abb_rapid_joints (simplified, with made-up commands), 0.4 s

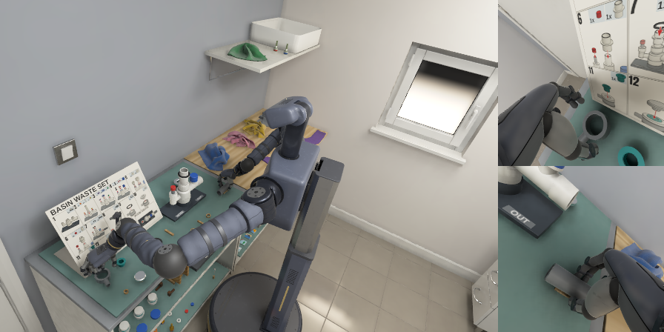R joints 52 69 -98 130 8 -65 95, 389 -265 33, 0 0 -100, 99 -14 0, 28, tips 15 24 124, 24 66 126, 6 67 125, -10 41 59, -21 41 54. L joints 70 64 -94 91 40 -66 95, 561 463 73, 0 0 -100, -64 -77 0, 71, tips 15 -4 124, 24 -90 126, 7 -90 125, -10 -41 66, -21 -39 60. Torso joints 723. Base. Camera -96 983 1131, 23 -79 -57, -92 -37 14
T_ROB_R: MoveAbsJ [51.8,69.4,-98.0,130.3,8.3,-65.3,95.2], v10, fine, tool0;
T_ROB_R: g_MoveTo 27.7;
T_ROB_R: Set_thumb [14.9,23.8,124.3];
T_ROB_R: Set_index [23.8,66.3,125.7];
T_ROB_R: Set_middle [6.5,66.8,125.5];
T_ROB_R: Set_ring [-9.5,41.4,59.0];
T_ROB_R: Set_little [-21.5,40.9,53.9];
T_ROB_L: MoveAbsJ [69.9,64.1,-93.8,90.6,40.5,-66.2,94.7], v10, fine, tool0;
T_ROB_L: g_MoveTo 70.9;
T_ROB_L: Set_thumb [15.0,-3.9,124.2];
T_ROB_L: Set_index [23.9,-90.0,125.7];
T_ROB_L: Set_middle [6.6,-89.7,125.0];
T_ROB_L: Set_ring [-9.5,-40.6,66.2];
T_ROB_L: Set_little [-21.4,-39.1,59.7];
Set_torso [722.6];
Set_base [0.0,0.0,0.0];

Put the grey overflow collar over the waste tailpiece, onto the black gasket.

T_ROB_R: MoveAbsJ [54.3,71.5,-96.0,133.6,12.8,-66.8,92.4], v80, fine, tool0;
T_ROB_R: g_MoveTo 11.3;
T_ROB_R: Set_thumb [15.9,42.9,119.3];
T_ROB_R: Set_index [22.9,56.2,123.7];
T_ROB_R: Set_middle [6.3,58.6,122.5];
T_ROB_R: Set_ring [-10.5,42.4,56.9];
T_ROB_R: Set_little [-21.5,41.9,51.7];
T_ROB_L: Set_thumb [15.1,-4.1,124.2];
T_ROB_L: Set_index [23.8,-89.9,124.9];
T_ROB_L: Set_ring [-9.5,-40.6,66.3];
T_ROB_L: Set_little [-21.2,-39.1,59.7];
